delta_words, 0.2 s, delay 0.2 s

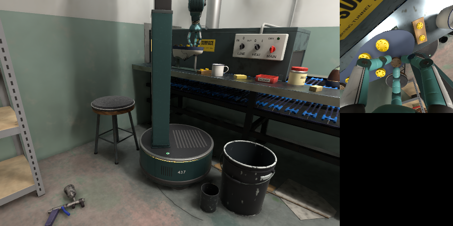R 191 27 1587, 0 100 0, -29 0 -96, 27, tips 0 -22 151, 19 11 152, -19 11 152. Base. Camera 910, 1 35 94, 100 -3 0

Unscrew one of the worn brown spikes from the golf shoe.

R right 1 up 1 near 1 cw 26 open 1t500500500i500500500m501500500 B500500500
